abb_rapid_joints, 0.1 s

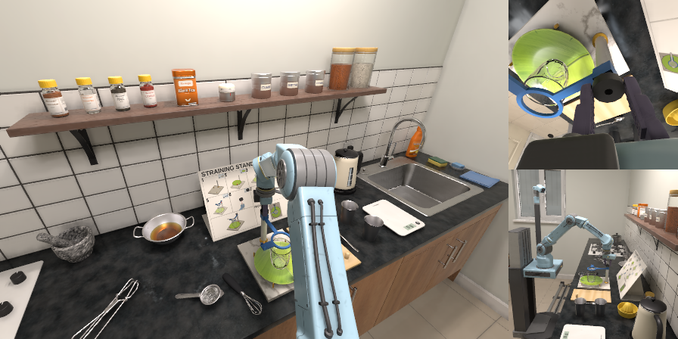R joints 24 41 9 81 -26 68 -102, 622 -188 178, 1 0 -100, 94 -34 1, 32. Torso joints 576. Base. Camera 22 145 731, 79 -38 -48, -43 -90 0
MoveAbsJ [24.1,41.3,9.4,80.7,-25.8,68.2,-102.4], vmax, fine, tool0;
g_MoveTo 31.6;
Set_torso [575.6];
Set_base [0.0,0.0,0.0];

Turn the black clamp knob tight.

MoveAbsJ [22.6,41.4,7.5,80.3,-24.5,68.3,-95.6], vmax, fine, tool0;
g_MoveTo 0.0;
Set_base [0.0,0.1,0.0];
